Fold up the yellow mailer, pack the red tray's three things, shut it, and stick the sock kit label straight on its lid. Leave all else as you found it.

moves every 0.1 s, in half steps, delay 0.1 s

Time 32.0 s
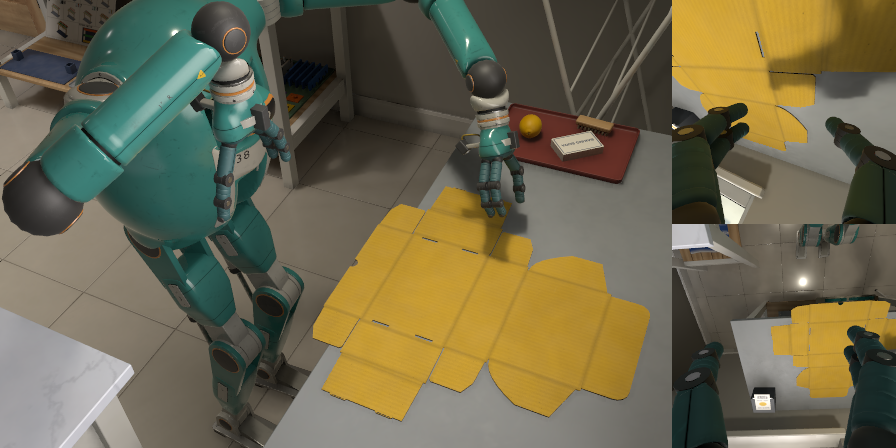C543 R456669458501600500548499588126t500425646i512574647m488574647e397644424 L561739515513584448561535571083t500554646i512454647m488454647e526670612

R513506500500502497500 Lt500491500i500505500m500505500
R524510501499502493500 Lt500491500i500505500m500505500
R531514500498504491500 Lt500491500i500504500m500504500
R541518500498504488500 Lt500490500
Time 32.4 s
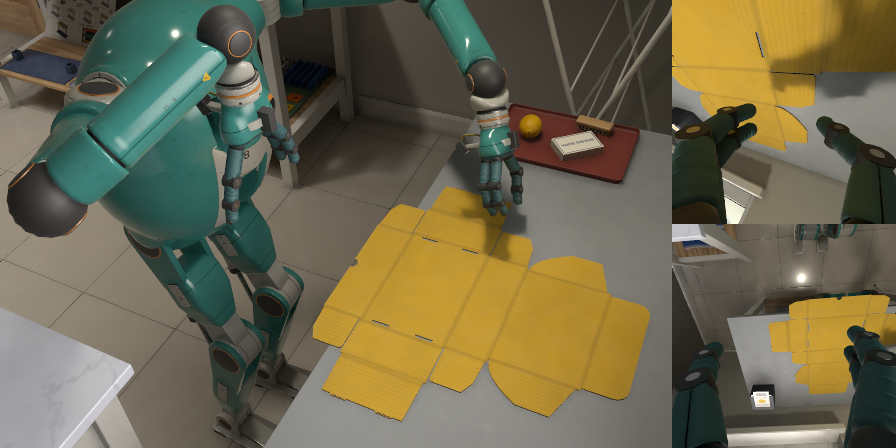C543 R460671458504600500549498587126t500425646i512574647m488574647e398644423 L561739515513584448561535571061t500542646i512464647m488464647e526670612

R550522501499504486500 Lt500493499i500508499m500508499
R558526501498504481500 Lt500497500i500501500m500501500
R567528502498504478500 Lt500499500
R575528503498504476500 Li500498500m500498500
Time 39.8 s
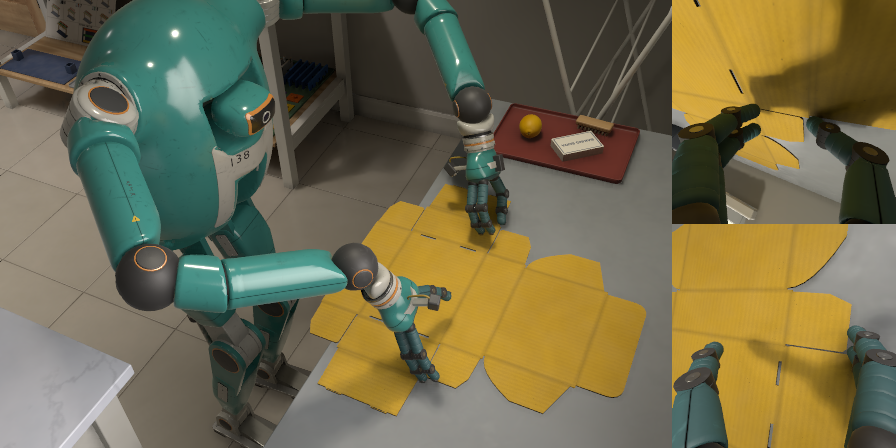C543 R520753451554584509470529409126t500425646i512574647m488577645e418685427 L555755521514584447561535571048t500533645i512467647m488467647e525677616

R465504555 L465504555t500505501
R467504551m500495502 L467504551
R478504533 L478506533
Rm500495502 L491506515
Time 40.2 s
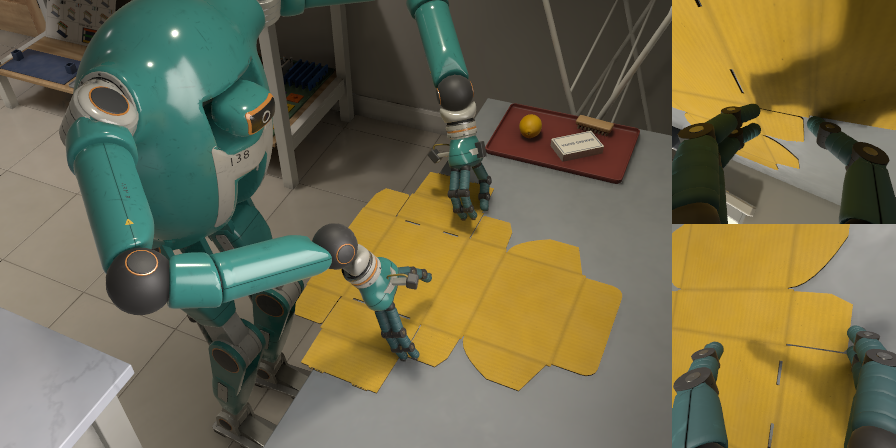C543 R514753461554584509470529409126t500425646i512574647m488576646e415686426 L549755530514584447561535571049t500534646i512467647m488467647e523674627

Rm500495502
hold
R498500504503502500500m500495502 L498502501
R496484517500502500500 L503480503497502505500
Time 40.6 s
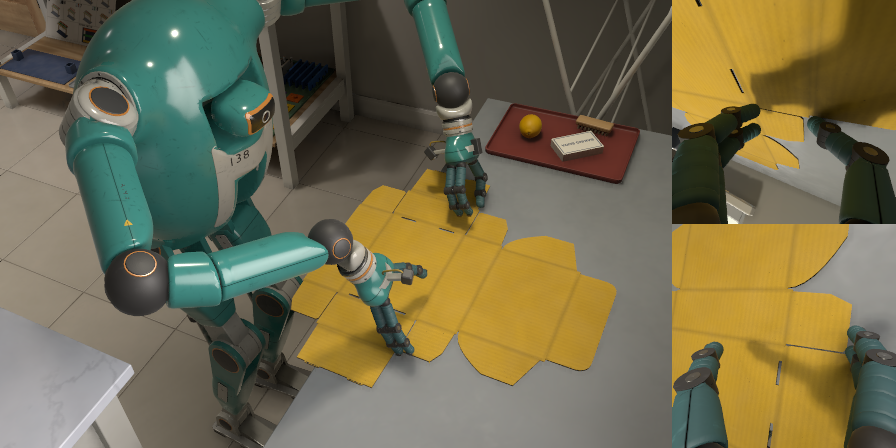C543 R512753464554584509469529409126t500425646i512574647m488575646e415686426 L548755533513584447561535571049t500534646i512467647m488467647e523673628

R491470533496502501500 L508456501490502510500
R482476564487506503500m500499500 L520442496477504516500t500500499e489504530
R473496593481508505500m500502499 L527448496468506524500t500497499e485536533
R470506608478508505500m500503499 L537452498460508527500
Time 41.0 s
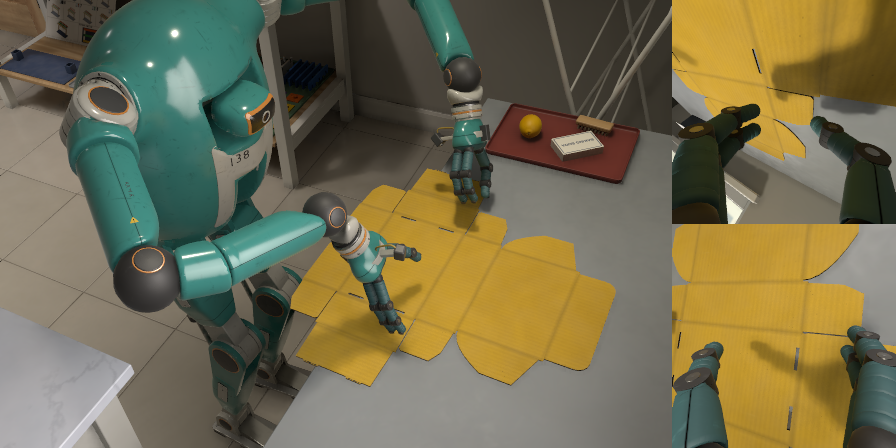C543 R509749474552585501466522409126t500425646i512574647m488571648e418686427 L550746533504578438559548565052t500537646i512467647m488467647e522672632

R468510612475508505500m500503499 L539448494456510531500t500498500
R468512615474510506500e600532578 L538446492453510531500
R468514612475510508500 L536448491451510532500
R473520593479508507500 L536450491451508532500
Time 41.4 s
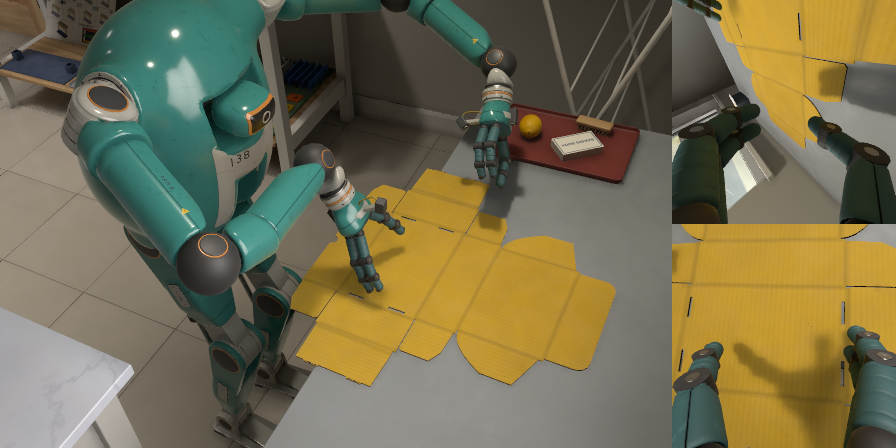C543 R502751499549586482459504409126t500425646i512574647m488573647e436693440 L558733531483552416548579539050t500534645i512467647m488467647e519686635

R479528566484506503500e555518574 L534452490455508530500
R488534533491502502500e536498543 L519470492471506519500
R496536511e514500517 L506490495
R498532501e499510506
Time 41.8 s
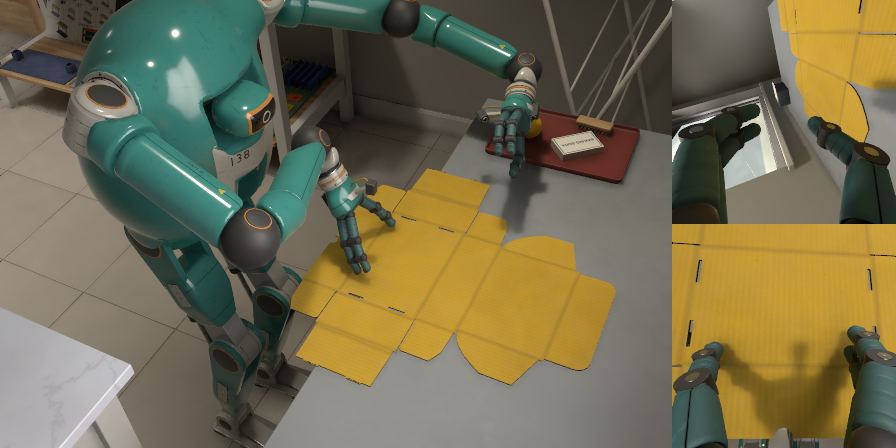C543 R498757511546584472456494410126t500425646i512574647m488574647e450696455 L563724529471524407534593514050t500534645i512467647m488467647e519696625

R497526500
R497520500
R500512500
hold
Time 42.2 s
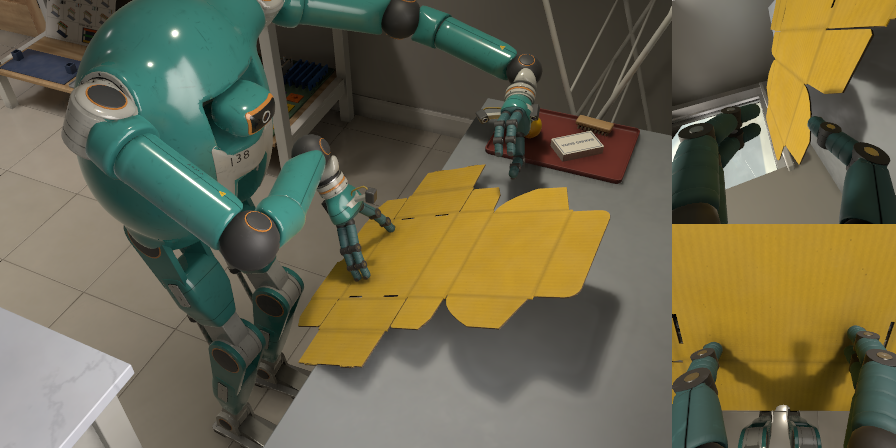C543 R498761511546584473456495410126t500424645i512574647m488574647e449698456 L563724529471524407534593514050t500534645i512467647m488467647e519696624

hold
Rt500501501
hold
Rt500502501 L502502499
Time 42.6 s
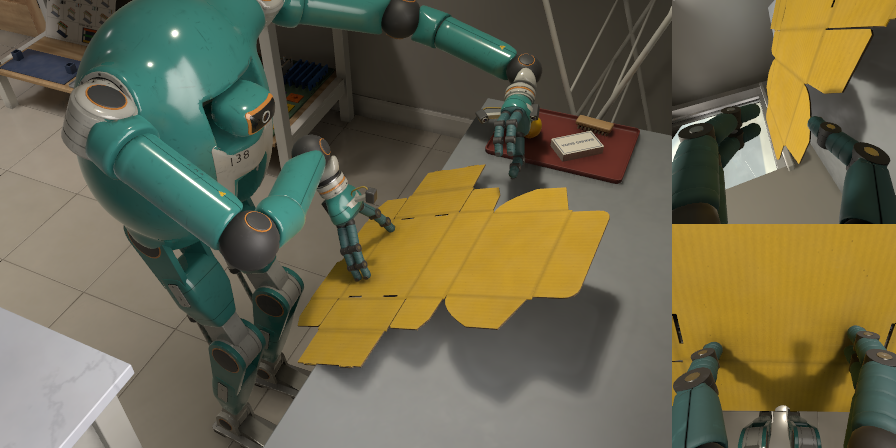C543 R498761511546584473457495410126t500424645i512574647m488574647e449698456 L563724529472524407534593514050t500534645i512467647m488467647e519696624

L497520484503496500500
L492542465506494498500
L490548454506494498500
L491536451
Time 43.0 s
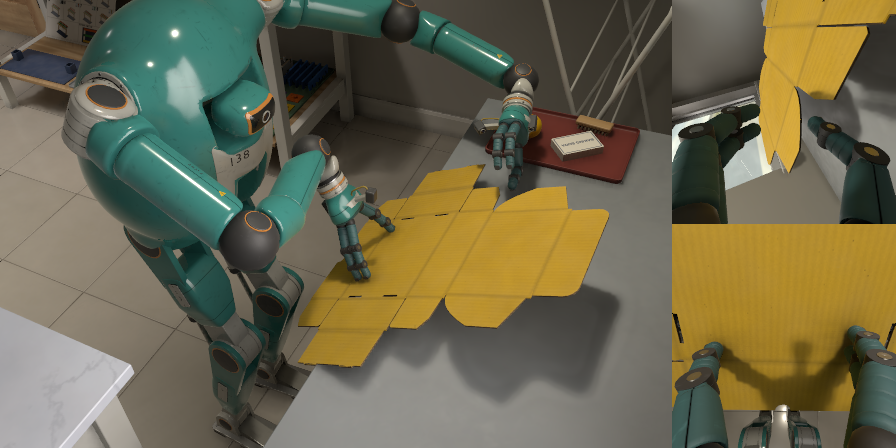C543 R498761511546584473457495410126t500425646i512574647m488574647e449698456 L562730524474527407534592517050t500534645i512467647m488467647e519698623

L488522451
Rt500502500 L485512450503500500500
L485506450
L483504452500502500500
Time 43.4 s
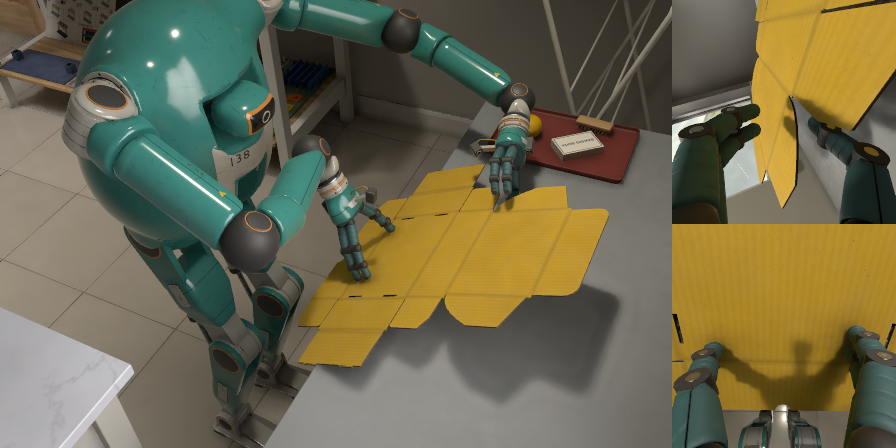C543 R498761511546584473457495410126t500425645i512574647m488574647e449698456 L560734513475528407534592519050t500534645i512467647m488467647e519701616

L489500468
L497488487497500500500
L500480500
R500502497 L500482503497500500500
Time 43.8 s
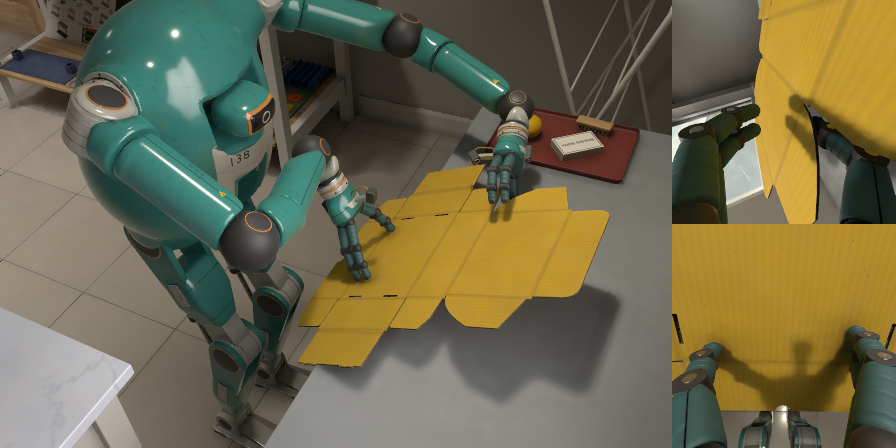C543 R498761511546585473457495410126t500424645i512574647m488574647e449698456 L558733508475527407534592518050t500534645i512467647m488467647e520701611

R499492498496502498500t500502502 L501488502
R498478501495502497500e515480509
R507468499494502492500e522460508 L500498500
R521468491494502489500t500500499e519460505
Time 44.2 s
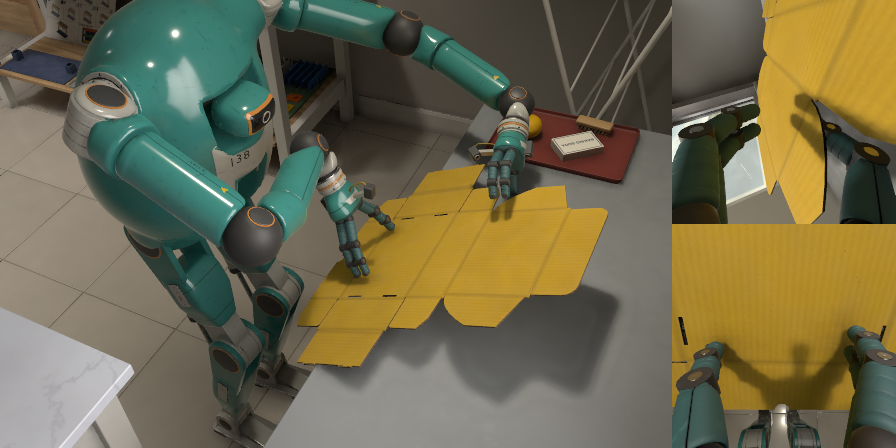C543 R498758511548583471456494410126t500426646i512574647m488574647e451696456 L558731508475526407534592517050t500534645i512467647m488467647e520700613

R533472483494500489500t500499499
R544472474493500488500
R544478474494500489500
R536490481496500493500
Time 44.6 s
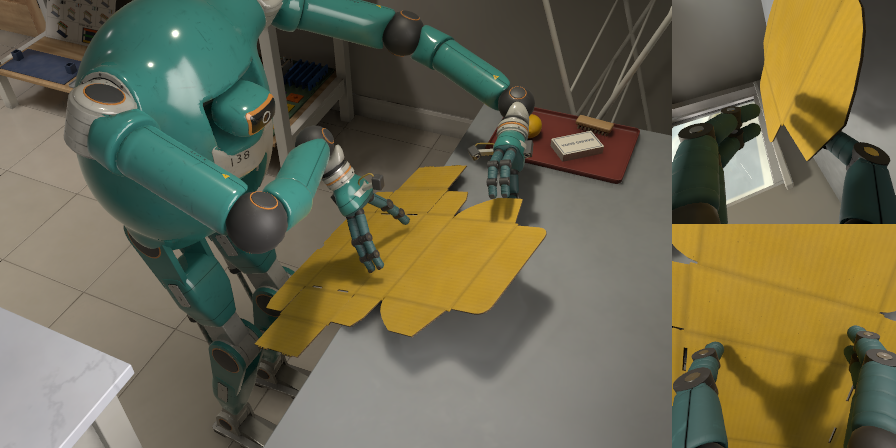C543 R506751507555576466455493411126t500425646i512574647m488574647e454689456 L558731508474526407534592517050t500534645i512467647m488467647e520700613

R524502488496500495500
R512512493497500497500
R508522494
R505528496
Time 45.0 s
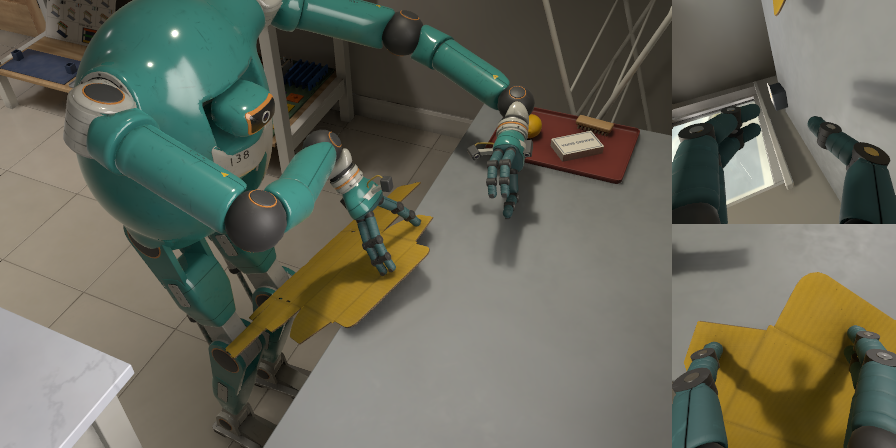C543 R510752505558574465455493411126t500424645i512574647m488574647e453688456 L558731508474526407534592517050t500534645i512467647m488467647e520700613

R502530499
R500532500
R498536501
R498538501t500502501
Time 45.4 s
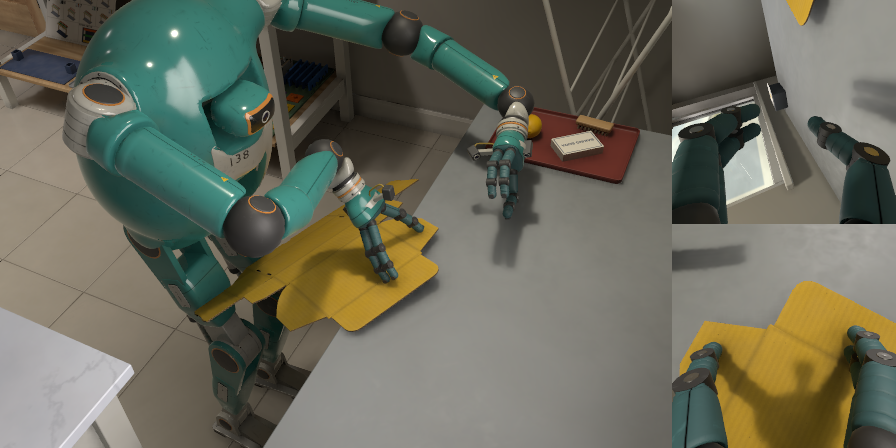C543 R511756504559573466454496411126t500424645i512574647m488574647e453691456 L557731508474527407534592517050t500534645i512467647m488467647e520700613

R496532501
hold
hold
Rt500502501
hold
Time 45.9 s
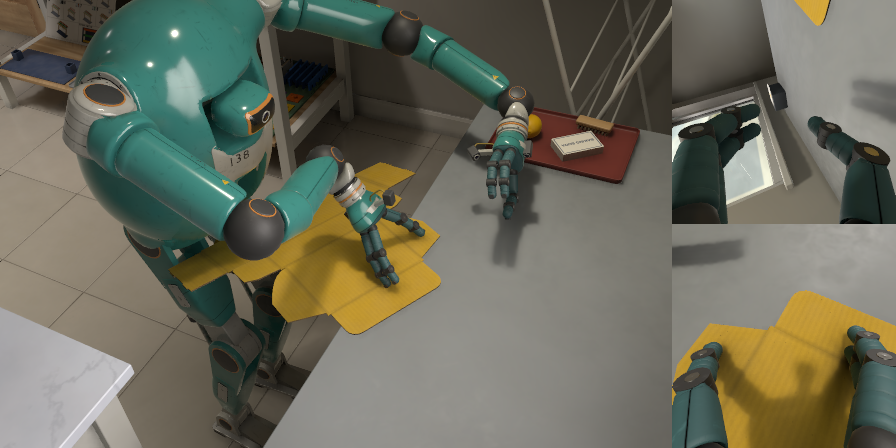C543 R511758504559573466454496411126t500424645i512574647m488574647e452693456 L557731508474527407534592517050t500534645i512467647m488467647e520700613

hold
Rt500503501
L504498499
hold
L502498499
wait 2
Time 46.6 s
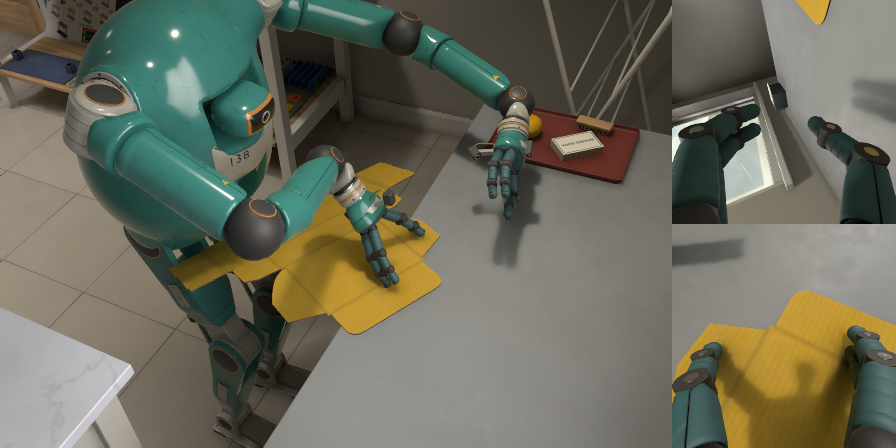C543 R511758504559573466454496411126t500424645i512574647m488574647e452693456 L558731508474526407534592517050t500534645i512467647m488467647e520700612

R497518500497496503500 L505498547
R500518497498494501500 L509494593
R502518496498492501500t500503501m500498501 L513494614
R505518493498490501500m500496501 L511494610
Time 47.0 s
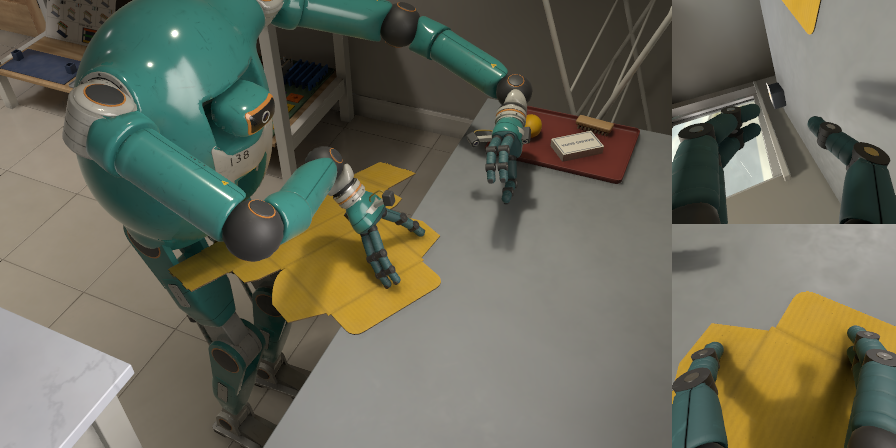C543 R512758504561572468456497410126t500425645i512574647m488577645e452693456 L559730521475527407534592517050t500534645i512467647m488467647e519700621

R506518492498492504500m500495502 L504498606497502500500
R506516492498492504500t500502501m500493503 L497500603496504498500
R508516491498492504500m500492504 L489506603495508494500
R508516491497492503500m500491504 L477512602494510492500
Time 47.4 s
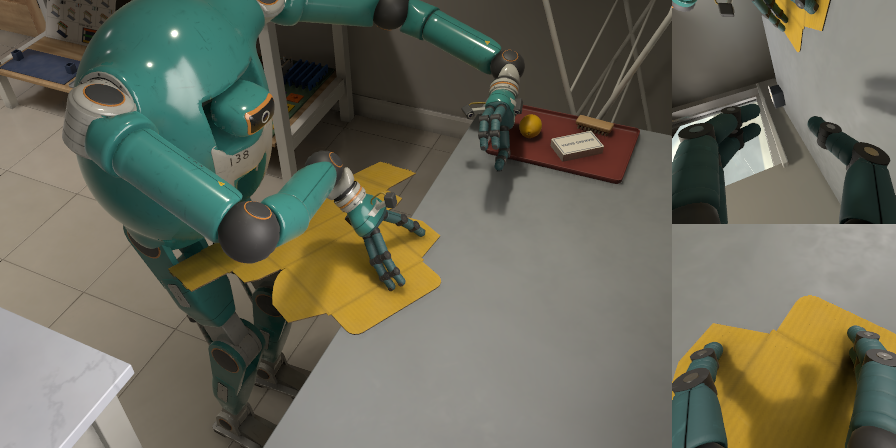C543 R513758503563572472461498408126t500424645i512574647m488578645e451692454 L558729545473525407536592515050t500534645i512467647m488467647e515697637

R509516492497492503500m500490504 L465518596490514490500
R509516492498492504500t500504502m500490504 L457520595490516488500
R509516492500492503500m500490504 L453522593490516488500
R511516491498494501500m500489504 L453522593489516486500
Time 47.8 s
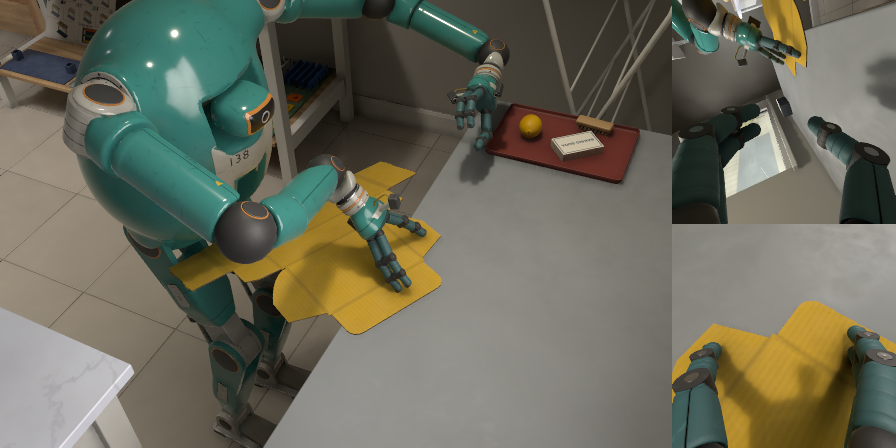C543 R515758502564572475467497406126t500423645i512574647m488577645e450690452 L550733566466522408545589505050t500534645i512467647m488467647e508697650

R511516491498494501500t500505502 L451524595489518486500
R511516491500494503500m500488504 L451524592489518486500
R505518493500496503500t500506503 L449530583490516488500
R502518496m500489504 L447540574492512491500
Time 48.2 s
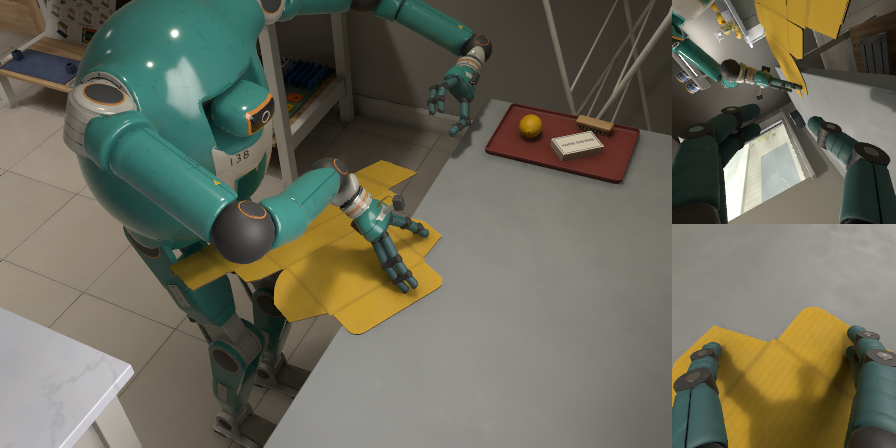C543 R517758502565572478471497404126t500423645i512574647m488575646e449689450 L540737585458518411553584492050t500534645i512467647m488467647e500697659

Rt500507503 L444552561495510494500
Rm500489504 L443562550496508495500
Rt500507502 L440574537
R499518496 L436582527499502498500
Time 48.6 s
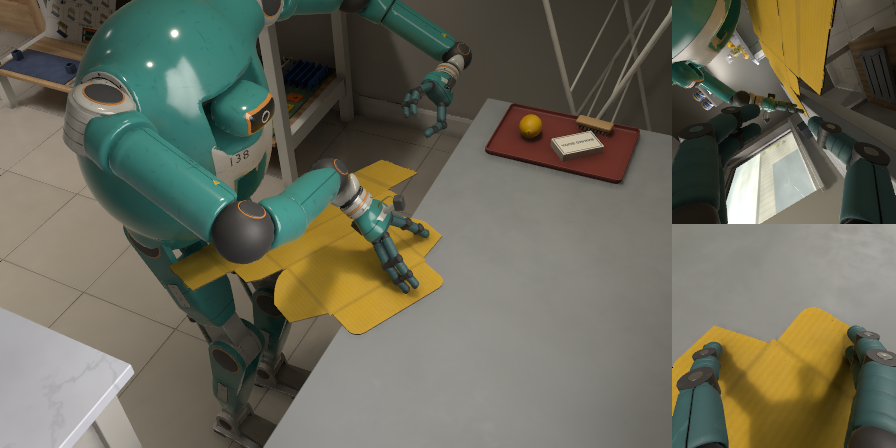C543 R517758502566572478472497404126t500424646i512574647m488575646e449689450 L526749600452516414558580484050t500534645i512467647m488467647e493700665

Rt500507502m500488504 L435586522
L437588521
Rt500508503 L438588520
L440582518
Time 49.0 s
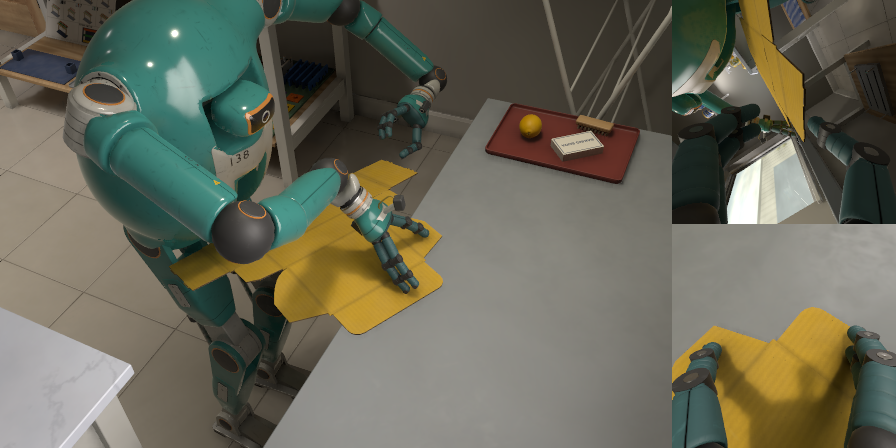C543 R517758502566572478472497404126t500423645i512574647m488575646e449689450 L512768605452516414558580483050t500534645i512467647m488467647e486708666

Rt500509503m500487504 L463550512
L488518505
hold
Rt500510504
hold
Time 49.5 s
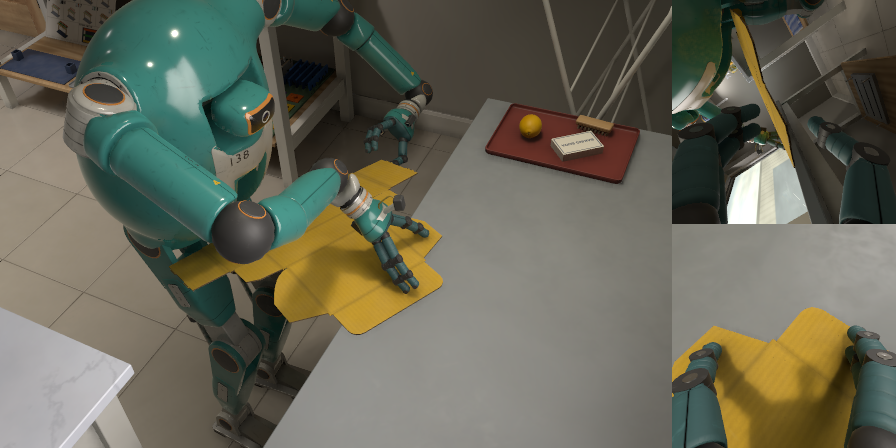C543 R517758502566572478472497404126t500424645i512574647m488575646e449689450 L505777607452516414558580483050t500534645i512467647m488467647e482714665

hold
Rm500486505
L503502497
Rt500510504
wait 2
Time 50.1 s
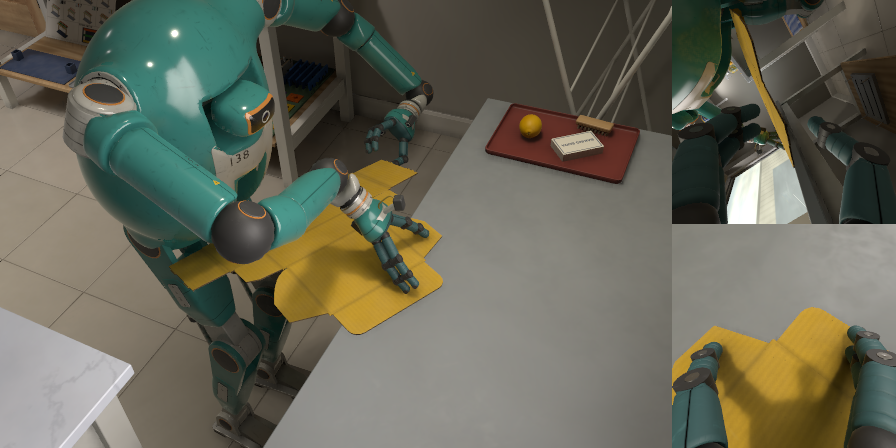C543 R517758502566572478472497404126t500424645i512574647m488575646e449689450 L505777607452516414558580483050t500534645i512467647m488467647e482714664

Rm500485505 L503500495498496517500t500492500i500505500m500505500
Rt500511503 L504500492495490532500t500490500
L504502489495486538500t500495500i500505500m500505500
L504502489495486538500t500496500i500505500m500505500
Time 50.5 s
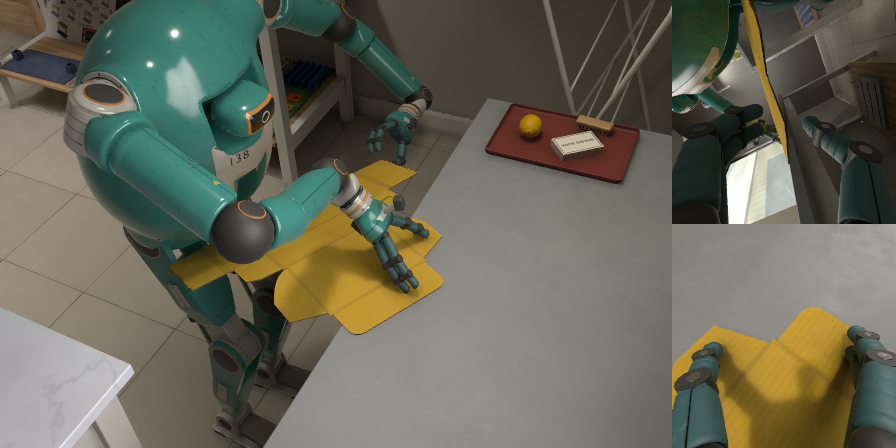C543 R517758502566572478472497404126t500424645i512574647m488575646e449689450 L505777606455507411546587484039t500527645i512471647m488471647e483717662

L500502487495488535500i500505500m500505500
Rm500484505 L492502484494490531500t500497499i500502499m500502499
L477502478497492521500t500489497i500508498m500508498
L463502471499494514500t500497500i500502500m500502500
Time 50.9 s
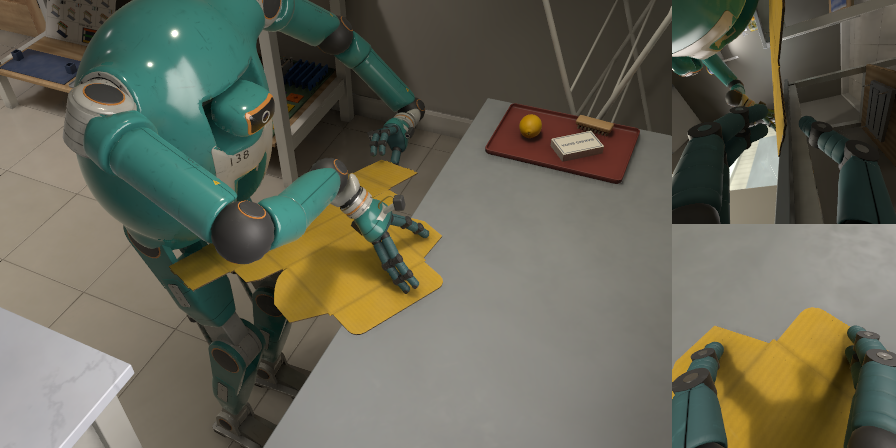C543 R517758502566572478472497404126t500425645i512574647m488575646e449689450 L504777603462493408524595483031t500524645i512476646m488476646e481722658

L455502464t500493498i500506499m500506499
Rm500484505 L451504463t500505502i500498501m500498501
Rm500483505 L456502466
Rt500509504 L463500468
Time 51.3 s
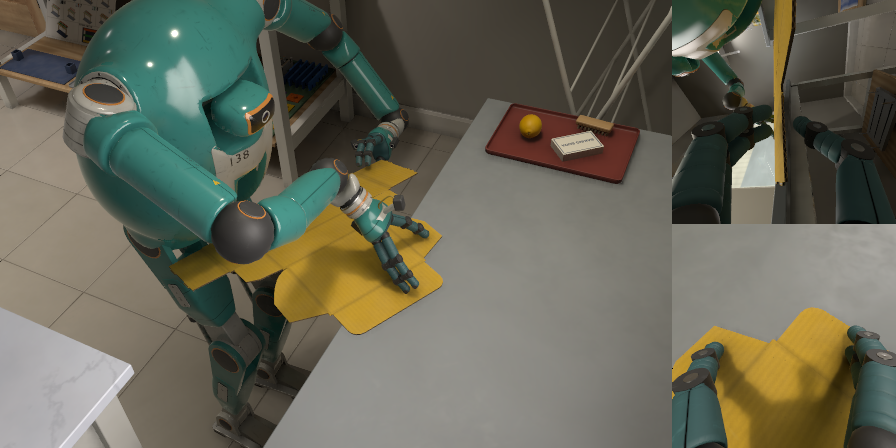C543 R517758502566572478472497404126t500426645i512574647m488575646e449689450 L494777595464491407521596483024t500520645i512479646m488479646e474722663

L472500469
L477500472t500501500
Rt500509503 L487500485
Rm500484504 L498500494
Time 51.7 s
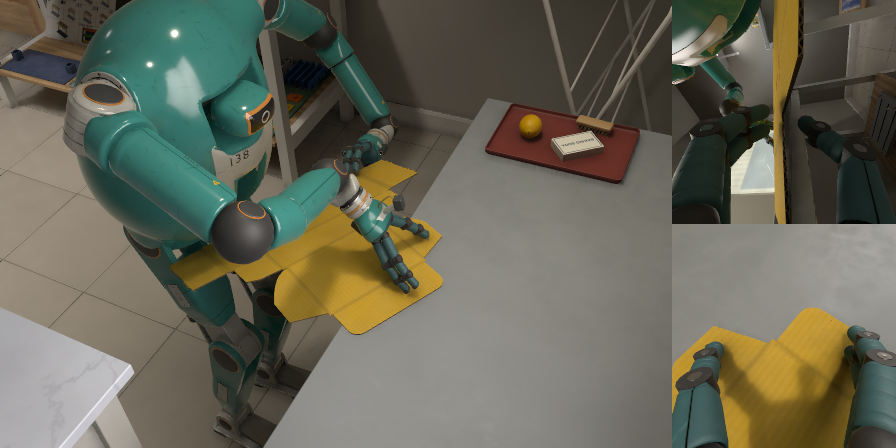C543 R517758501566572478472497404126t500425646i512574647m488574647e449689450 L488777590464491407521596483029t500523646i512477646m488477646e471722665

hold
hold
Rt500508503 Lt500495500i500505500m500505500
Rm500484505
Lt500495500
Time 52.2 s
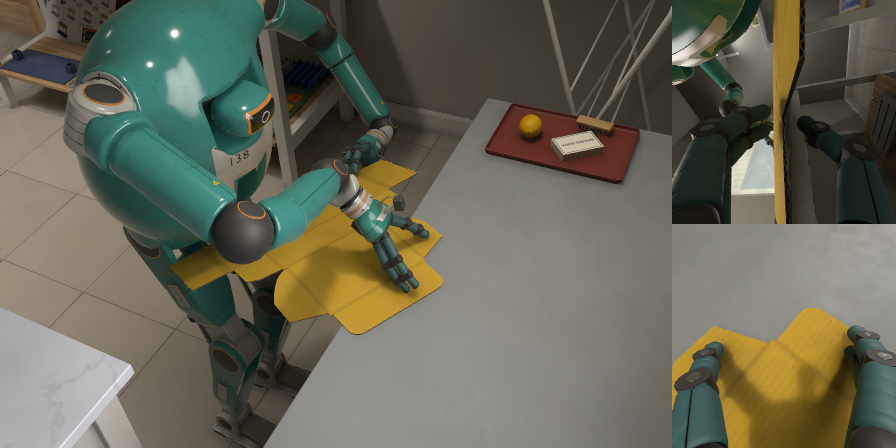C543 R517758501566572478472497404126t500425646i512574647m488574646e449688450 L488777589464491407521596483025t500521646i512479646m488479646e471722665

Lt500495500i500505500m500505500
Rt500508502 Lt500495500i500505500m500505500
Rm500485505 Lt500495500i500505500m500505500
Lt500495500i500505500m500505500
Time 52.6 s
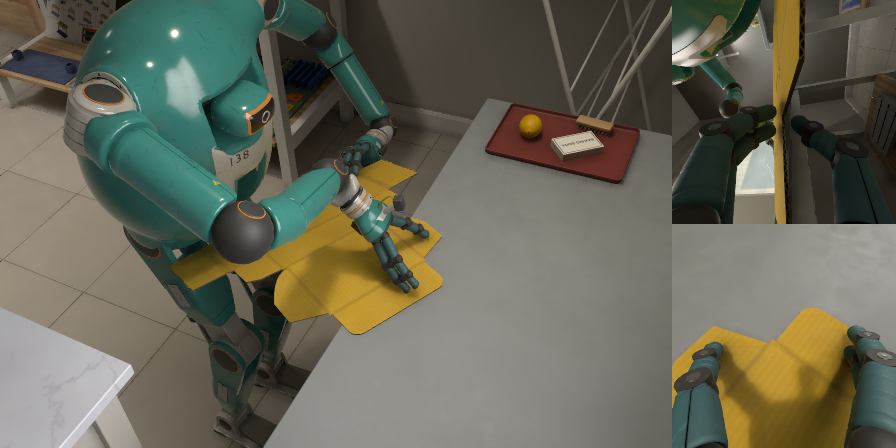C543 R517758501566572478472497404126t500425645i512574647m488573646e449688450 L488777589464491407521596483013t500515646i512485646m488485646e471722665

Rt500507503 Lt500495500i500505500m500505500
Lt500495500i500505500m500505500
Lt500495500i500505500m500505500
Lt500495500i500505500m500505500
